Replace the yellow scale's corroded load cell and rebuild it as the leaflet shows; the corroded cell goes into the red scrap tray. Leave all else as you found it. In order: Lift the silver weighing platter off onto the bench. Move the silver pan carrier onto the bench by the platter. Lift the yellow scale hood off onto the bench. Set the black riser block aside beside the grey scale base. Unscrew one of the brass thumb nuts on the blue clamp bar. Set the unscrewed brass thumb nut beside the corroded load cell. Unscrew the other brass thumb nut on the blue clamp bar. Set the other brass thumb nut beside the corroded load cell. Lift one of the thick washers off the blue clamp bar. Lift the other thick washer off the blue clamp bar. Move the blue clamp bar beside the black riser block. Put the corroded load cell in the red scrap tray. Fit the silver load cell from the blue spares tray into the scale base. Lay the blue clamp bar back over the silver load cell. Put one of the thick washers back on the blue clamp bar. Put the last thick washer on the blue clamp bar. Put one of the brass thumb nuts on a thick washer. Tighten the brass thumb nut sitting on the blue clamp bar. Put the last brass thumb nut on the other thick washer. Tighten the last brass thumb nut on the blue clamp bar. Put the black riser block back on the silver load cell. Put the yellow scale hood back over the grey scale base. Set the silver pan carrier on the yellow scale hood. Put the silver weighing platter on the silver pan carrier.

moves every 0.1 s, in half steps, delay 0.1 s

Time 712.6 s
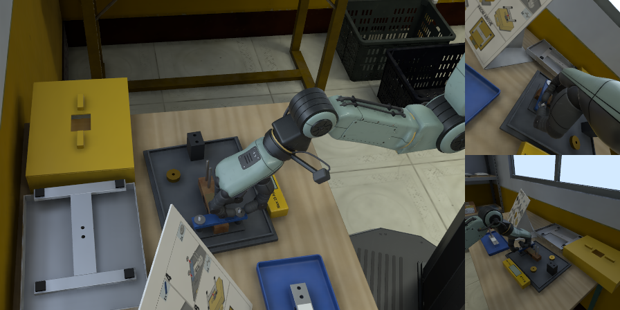C547 R521724417500600500404500472005t522537628i524573630m508551585r487548575e627692456

Rm500500496r500500497
Rm500500496r500501497
R500500502
R500492502
R500482502m500501498r500501498
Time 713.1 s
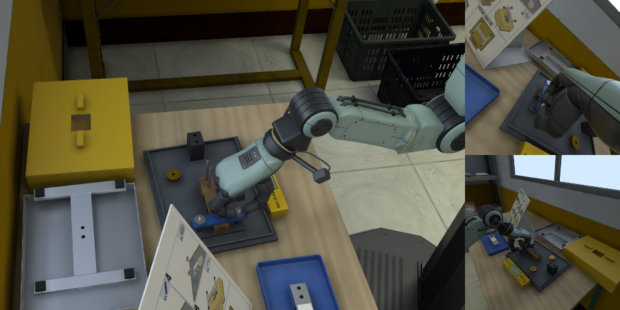C547 R522723417500600500404500472005t522538629i524573631m508552580r487549571e627692456

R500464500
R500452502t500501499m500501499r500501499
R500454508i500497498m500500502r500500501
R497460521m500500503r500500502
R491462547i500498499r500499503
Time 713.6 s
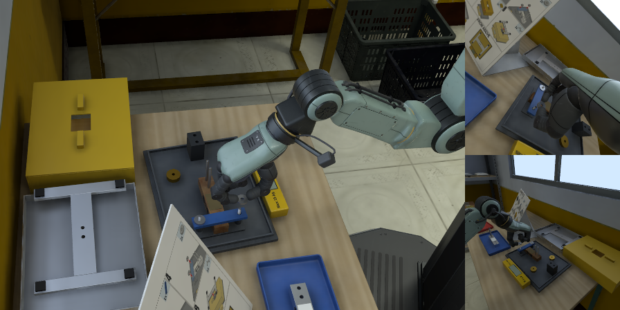C547 R521712420500600500404500472006t522537629i524572630m508553580r487550570e624691455

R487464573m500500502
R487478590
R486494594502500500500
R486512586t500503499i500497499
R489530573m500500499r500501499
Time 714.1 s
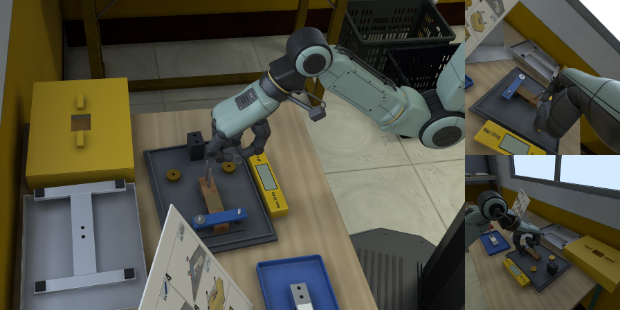C547 R518708443500600500404500472003t522539628i524570630m508553582r487549573e621691458

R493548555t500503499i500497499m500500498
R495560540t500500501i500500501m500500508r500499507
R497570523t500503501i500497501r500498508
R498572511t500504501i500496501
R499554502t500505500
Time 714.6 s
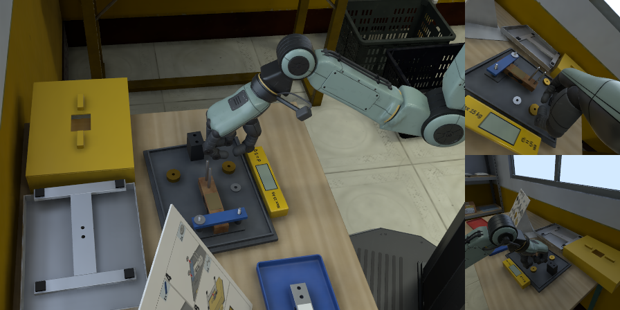C547 R516725453501600500404501472000t522542628i525567631m508552589r487548579e626692460

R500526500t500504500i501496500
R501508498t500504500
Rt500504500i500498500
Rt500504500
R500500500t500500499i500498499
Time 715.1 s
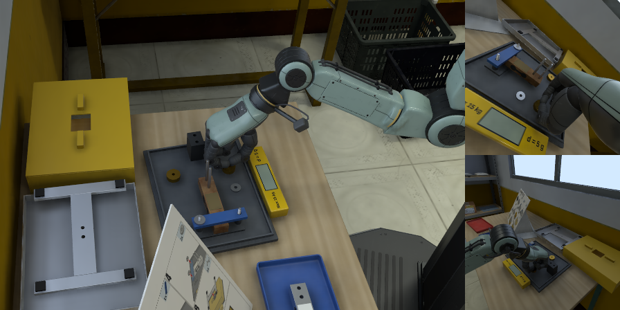C547 R516729453500600500404500472000t522548629i525564631m508552589r487548580e627692459

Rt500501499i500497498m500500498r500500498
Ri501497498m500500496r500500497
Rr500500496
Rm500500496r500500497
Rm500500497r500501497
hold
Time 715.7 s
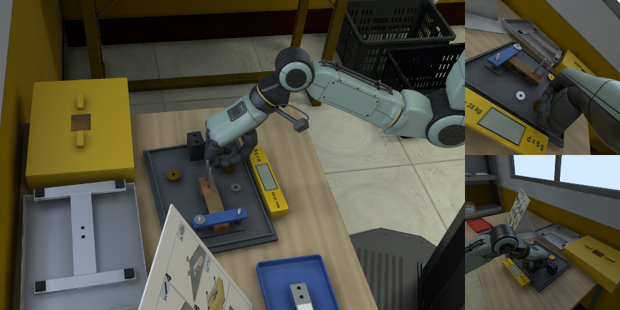C547 R516729453500600500404500472000t522547628i526563630m508553584r487549574e627692459

R500498500
R500476498t500499500i499501500
R499450496t500491500i498510500m500500503r500500503
R495432487t500486501i497517500r500499505
R489422472t500486502i498516500r500499505
R482428453t500491501i499510500m500500503
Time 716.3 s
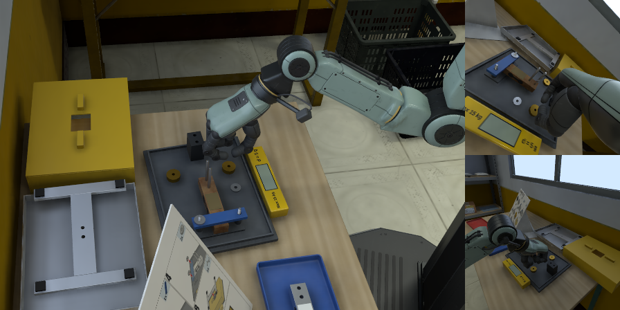C547 R516717450500600500404500472008t522537629i524575631m508553586r487548578e622691459

R478442433t500496499m500500504
R472460416t500499499
R469478405
R468498403
R467516405
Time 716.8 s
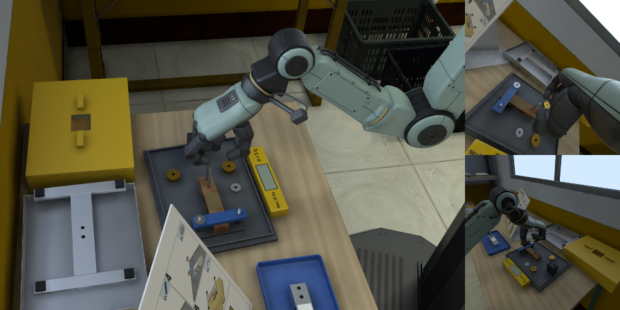C547 R508705429500600501404500472017t522531629i523582631m508553590r487548579e609688454

R472532418
R479544439
R487550464
R496548484
R500532498
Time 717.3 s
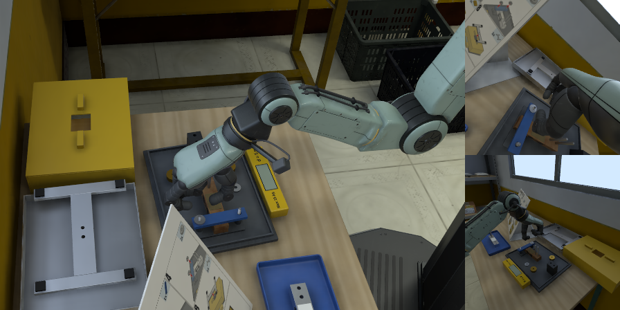C547 R502716411501600501404501472017t522531629i523582631m508553590r487548579e607687449

R500514502
R500504502
hold
hold
hold
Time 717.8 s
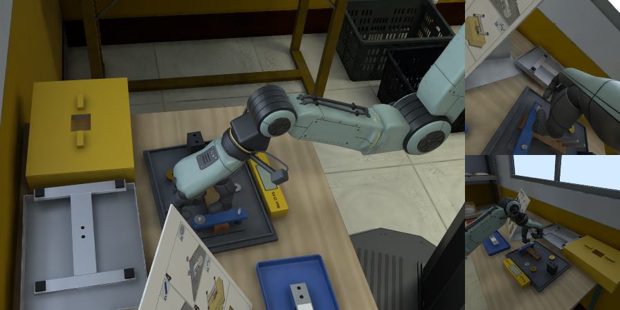C547 R502719411500600500404500472017t522531629i523582631m508553590r487548579e608688450

hold
R498514500
R498526500
R500526500
R500518500
hold
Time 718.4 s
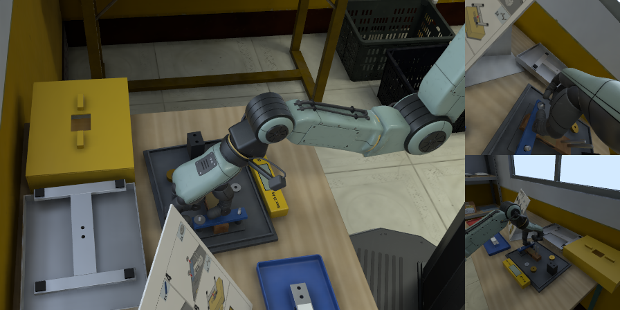C547 R502724411500600500404500472017t522531629i523582631m508553590r487548579e609688450

R500502502
Rt500502500i500498500
Rt500505500i500495500
hold
Ri500495500
Ri500495500
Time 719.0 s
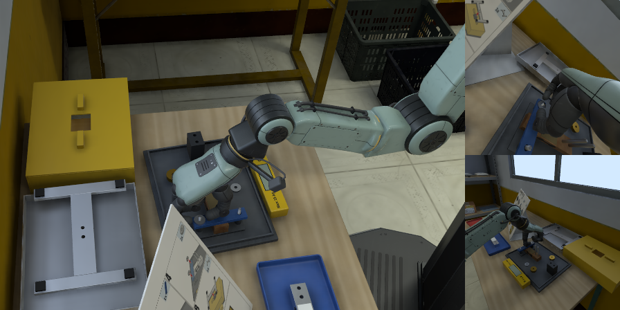C547 R502724412500600500404500472010t522535629i523577631m508553590r487548579e609688450

Rt500501500i500495500
Rt500502500i500499500
Rt500503500i500501500
Rt500499500i500499500
Rt501500499i501496499m500500498r500500499
Rm500499496r500500497
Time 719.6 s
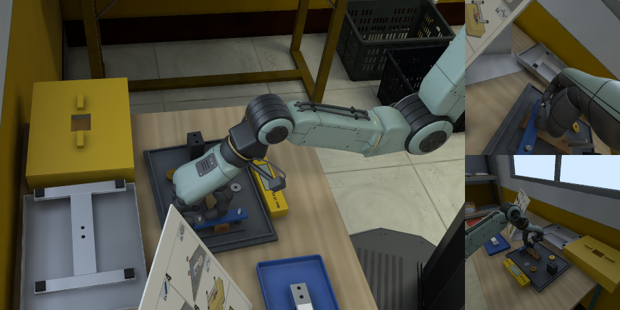C547 R502724412500600500404500472007t522537629i524574631m508553590r487548579e609688450

Rt500502499r500500496
Ri500496498m500500496
Rt500503499m500500496r500500497
Rm500500496r500500497
R500500500m500500496r500500497
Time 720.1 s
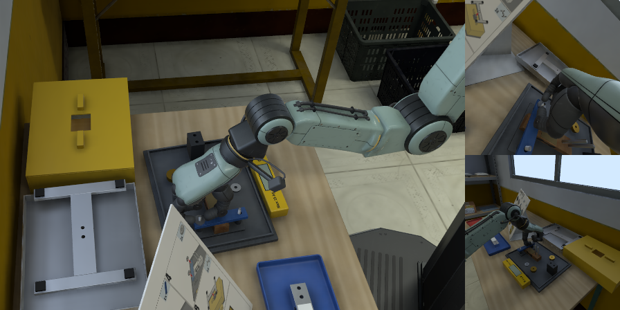C547 R502724412500600500404500472006t522537628i524572630m508552583r487548574e609688450

R500492500m500500497r500501497
R500482500m500501497
R500466500t501504499i501496499r500501498
R498452500
R496452507m500501499r500502498
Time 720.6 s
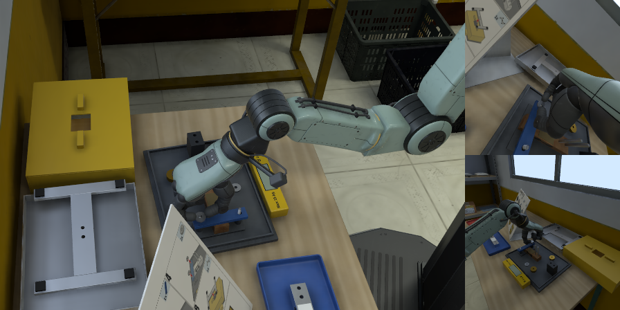C547 R502719412500600500404500472006t523537629i524572631m508553579r487549570e607688450

R491458521
R478464546
R467466570
R461476584
R460494588
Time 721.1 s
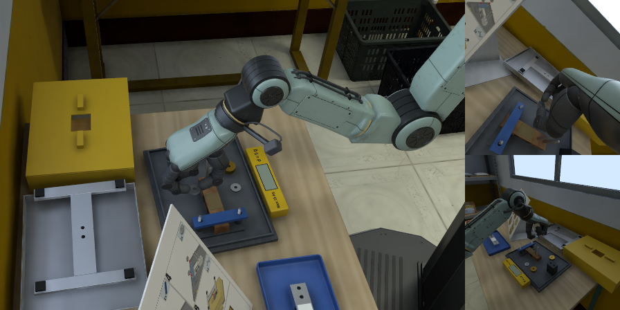C547 R496708424500600500404500472006t523537629i524572631m508554578r487551569e600685453

R464514581
R469530567
R475546551
R482560537500502502500
R491570523
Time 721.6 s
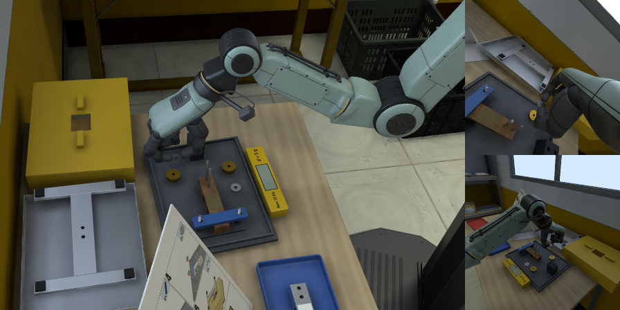C547 R488716443501600500404501472006t523537629i524572631m508554578r487551569e597684458

R496570509
R499554502
R502532500
R502514500
hold
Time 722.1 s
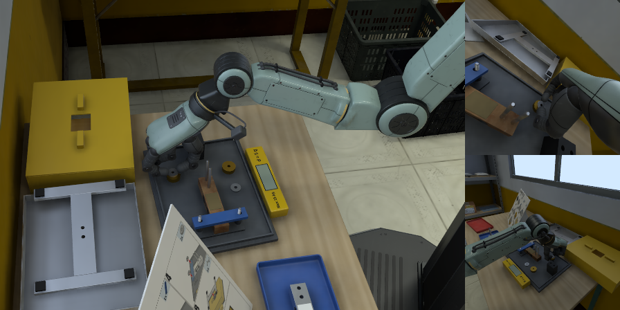C547 R487729445500600500404500472006t523537629i524572631m508554578r487551569e599685459

hold
Rt500502499i500498499
Rt500500501i500499500
Rt500499500i500501500
hold
Rt500498500i500502500
Rt500498500i500502500
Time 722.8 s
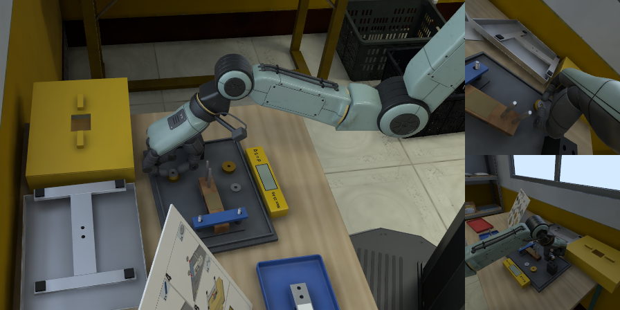C547 R487729445500600500404500472008t523536629i524573630m508554578r487551569e599685459

Rt500496500i499505500
hold
Rt500498500i499504500
Rt500501500i500502500m500499504r500499504
R500490500m500499507r500498507
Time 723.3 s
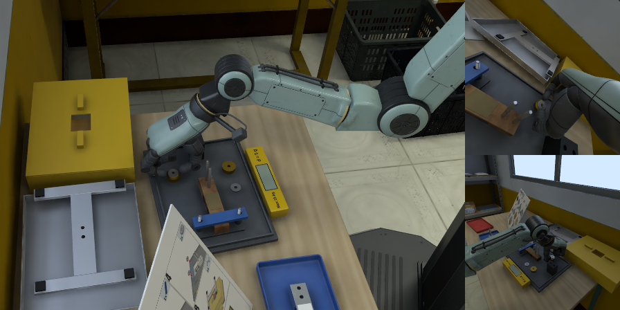C547 R487730445500600500404500472014t523533629i523578630m508554579r487551570e600685459

R500472500m500500507r500498508
R500454500m500500506r500499506
R500440500m500500505r500499504
R500442500
R500454500
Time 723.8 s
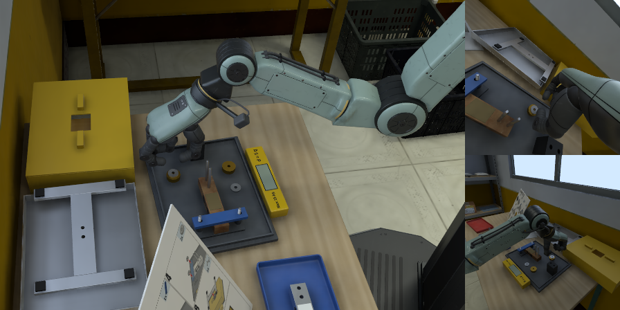C547 R487717445499600500404499472012t523534629i524579630m508553589r487548579e597685459

R500472500
R500488500
hold
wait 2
Rt500500501i499501502m500500501
Rt500493509i499511513m499501514
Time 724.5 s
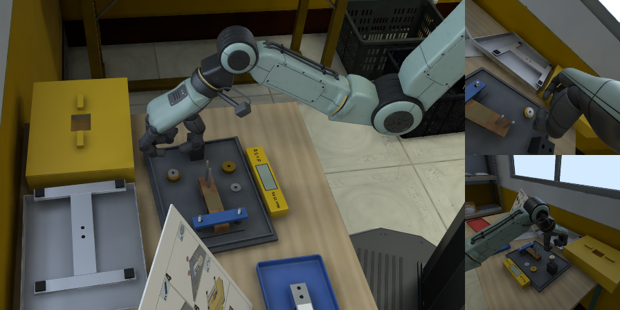C547 R487713445500600500404500472013t523534629i523579631m508553589r487548579e596684459

Rt500477519i501528520m498511537
Rt499466518i503539515m499544554
Rt500463509i507532505m501562545
Rt497475501i507516499m502556522
Ri505506498m501533503
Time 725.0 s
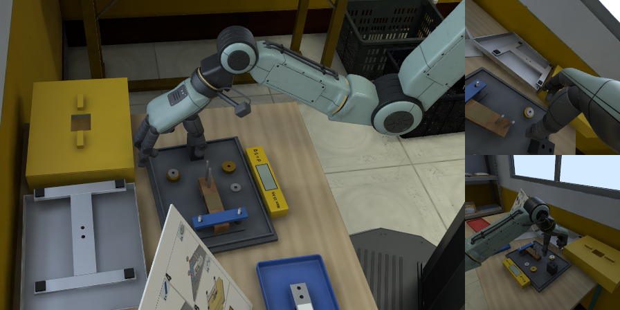C547 R487714445500600500404500472107t522491649i529623650m508611651r487548579e596684459

Rt498496499m500515499
hold
hold
hold
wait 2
R501482498
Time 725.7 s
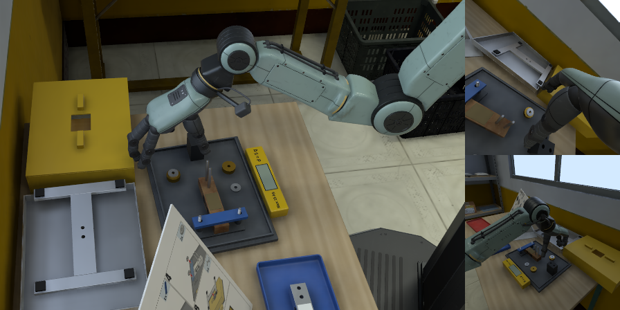C547 R487713445500600500404500472115t520487648i530620651m508626650r487548579e596684459

R506462490
R517460477
R530470464
R545484446
R555496431
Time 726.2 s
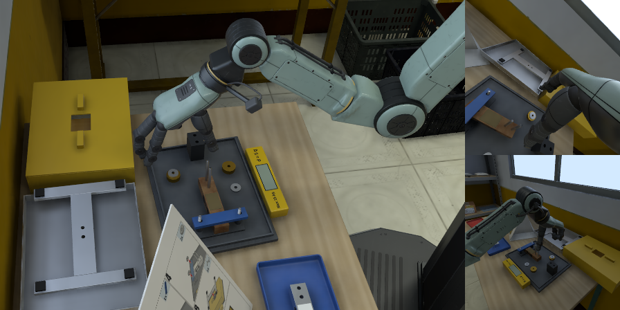C547 R493705437499600500404499472115t520487648i530620651m508626650r487548579e599685456

R562510425
R562522425
R557532429
R551538438
R535538457
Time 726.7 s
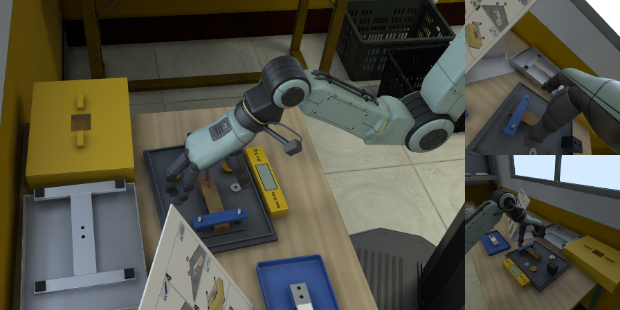C547 R510712417499600500404500473115t520487648i530620651m508626650r487548579e613689452

R519534477
R508522492
R501510498
hold
R500500500
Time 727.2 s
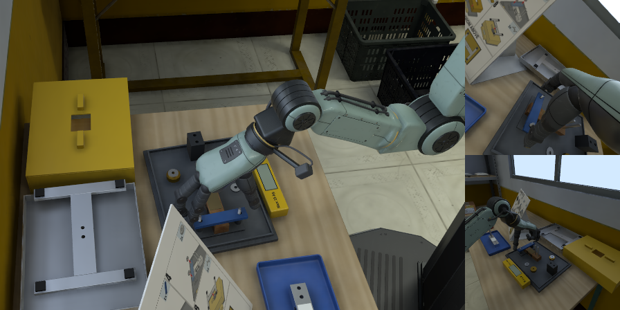C547 R512717414500600500404500472115t520487648i530620651m508626650r487548579e616690452

hold
hold
R502514500500498500500
R504528499500496498500t500501500i500501499m500498499
R502526500t500505501i500498499m500495500
R500518502t500508501m500492500
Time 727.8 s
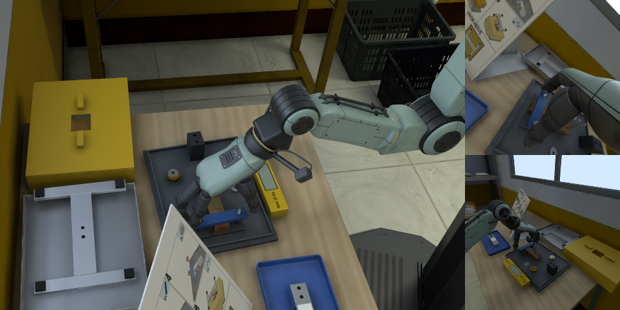C547 R513721413501600500404500471113t520489648i530619651m508623650r487548579e617690453

R502512501t500508501i500504499
Rt499506500m500495500
Rt499503501i500496500m500498500
R500500500t500509502i500490501m500495500r500500498
Rt500516502i500489501m500491500r500500496
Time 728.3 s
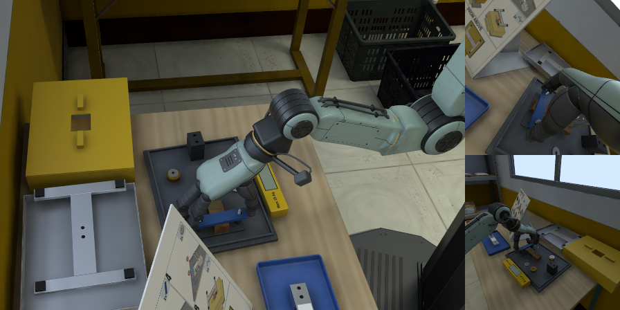C547 R513723414500600500404500471105t519495649i530619650m508619650r487548579e618690453

Rt501518502m500490500
R500496500t501518502m500490501r500500496
R500476500r500500497
R500452500r500500497
R500440502r500501497
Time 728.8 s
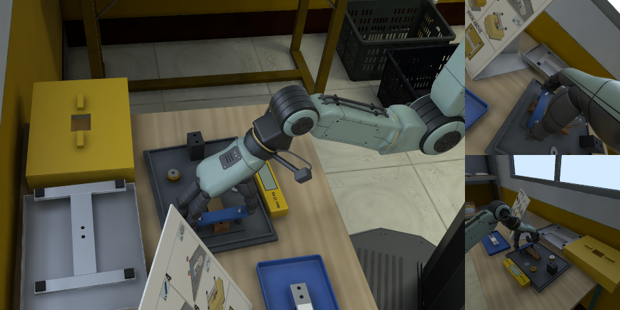C547 R513718414501600500404500471103t520496649i531618650m508618650r487548573e617690452

R498438507
R492446525r500501497
R485456547
R476466572r500501498
R473474591
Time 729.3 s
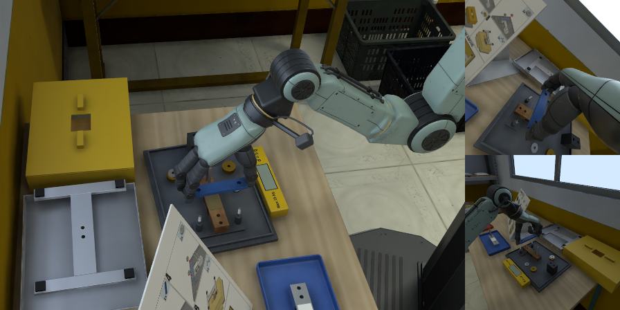C547 R510704424500600500404500471103t520496649i531618650m508618650r487550569e610689453

R471486602i500491501r499502498
R469496602502502500500
R469508600
R470516598500502500500
R474526587
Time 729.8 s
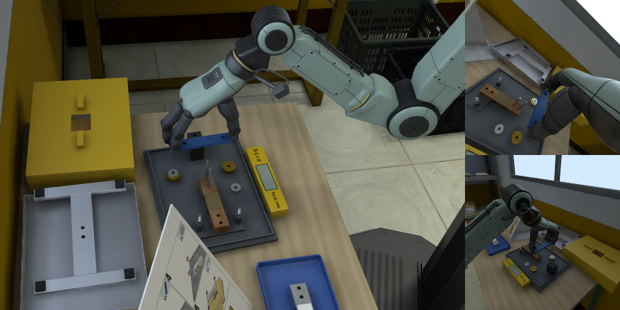C547 R501704452501600499404501471103t520496649i531618650m508618650r486552567e604687461

R480536569
R490542542
R496544517
R499538504
R500528500
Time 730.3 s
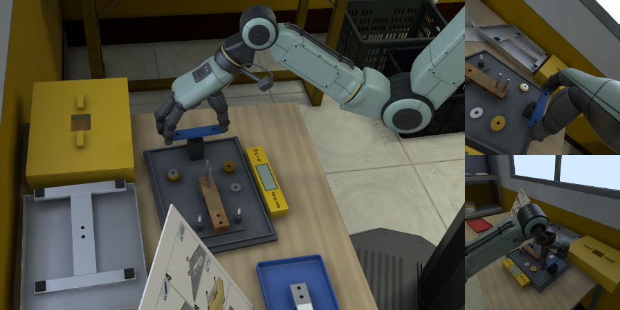C547 R498716462501600499404501472103t520496649i531618650m508618650r486552567e605687464

R502514500
hold
hold
hold
R500502500t500509501i500496501m500495500
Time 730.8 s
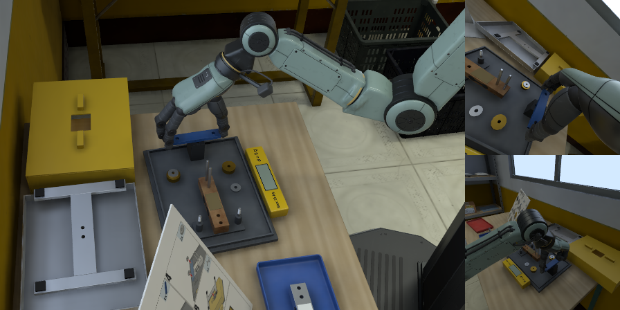C547 R498717462501600500404501472103t520496649i531618650m508618650r486552567e606688464

Rt501500500i500500501m500499500
R500502500t500499500i500501500m500501500
hold
Rt500500501i500500499m500501500
Rt500499500i500501500m500501500
Rt500496499i500505500m500505500r500500501
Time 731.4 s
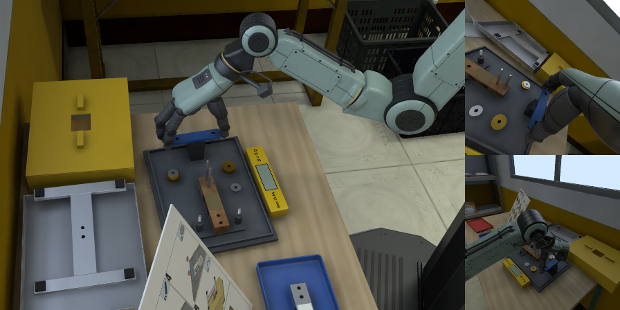C547 R498718462501600500404501472108t520493649i531620649m508620650r486552567e606688463

Rt500494498i499503500m500506500r500498505
Ri500504500r500499506
Rr500499506
Rt500499500i500502500r501499506
Rr501499505
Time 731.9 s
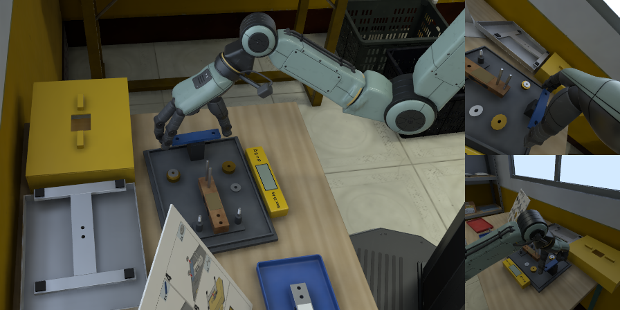C547 R498718462501600500404501472115t520487647i531626649m508626650r486550574e606688463

Rr500499505
Rr500499503
hold
hold
R500490500
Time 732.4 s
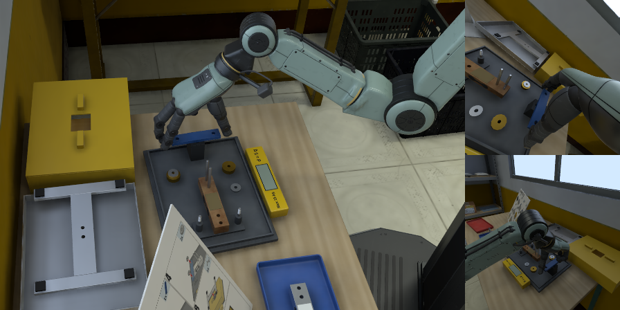C547 R498717462501600500404501472115t520487647i531626649m508626650r487548580e606688463

R500474500
R500462500
R500460500
R502464493t499503501i500494501m500496500
R504468483t499507501i500491501m500493500
